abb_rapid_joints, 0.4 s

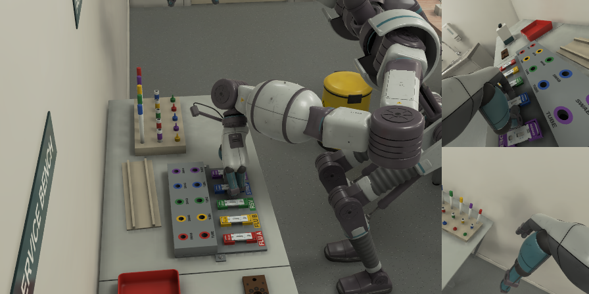R joints 143 52 -73 121 80 -97 66, 659 -160 283, 0 0 -100, 100 0 0, 119, tips 21 -14 152, 30 130 154, 6 130 155. L joints 138 73 -106 120 65 -114 138, 611 487 8, 1 4 -100, 9 -99 -4, 7, tips 24 -37 133, 27 -74 136, 9 -55 83. Torso joints 284. Camera 792 1739 1014, -10 -82 -57, -99 11 1
T_ROB_R: MoveAbsJ [142.9,52.3,-73.5,120.7,79.8,-96.5,66.2], vmax, fine, tool0;
T_ROB_R: g_MoveTo 119.0;
T_ROB_R: Set_thumb [21.3,-13.6,151.9];
T_ROB_R: Set_index [29.9,129.6,153.6];
T_ROB_R: Set_middle [5.8,130.3,154.5];
T_ROB_L: MoveAbsJ [138.2,72.5,-106.2,120.1,65.4,-114.5,138.2], vmax, fine, tool0;
T_ROB_L: g_MoveTo 6.6;
T_ROB_L: Set_thumb [24.3,-37.3,133.2];
T_ROB_L: Set_index [26.6,-74.0,135.7];
T_ROB_L: Set_middle [9.0,-54.5,82.8];
Set_torso [283.8];

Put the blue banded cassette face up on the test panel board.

T_ROB_R: Set_thumb [21.2,-13.5,151.9];
T_ROB_L: MoveAbsJ [138.4,72.6,-106.1,120.0,65.4,-114.6,137.9], vmax, fine, tool0;
T_ROB_L: g_MoveTo 7.3;
T_ROB_L: Set_thumb [24.3,-36.2,133.3];
T_ROB_L: Set_index [26.7,-75.1,135.7];
T_ROB_L: Set_middle [8.9,-54.5,83.0];
